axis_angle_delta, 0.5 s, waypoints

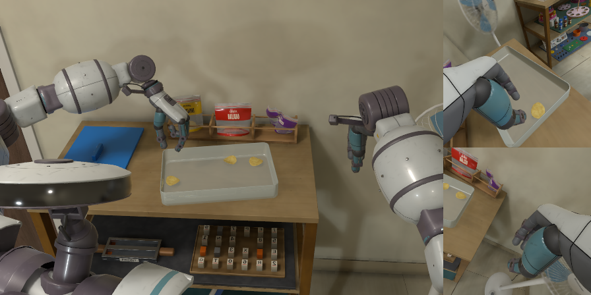R 740 -423 228, 0 0 -100, 98 20 0, 31, tips 22 32 153, 30 84 155, 6 83 154. L 769 140 127, -19 5 -98, -10 99 7, 13, tips 21 -34 154, 23 -81 154, 9 -54 93. Camera -256 -485 947, 75 33 -58, 38 -93 -4

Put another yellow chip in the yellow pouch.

right position: 0.0 0.0 0.0; gripper: 3.1; thumb: 0.0 0.0 0.0; index: 0.0 0.0 0.0; middle: 0.0 0.0 0.0
left position: -3.5 -1.4 -5.6; rotation: 0.01 0.28 -0.96 15.2; thumb: 0.0 0.0 0.0; index: 0.0 0.0 0.0; middle: 0.0 0.0 0.0
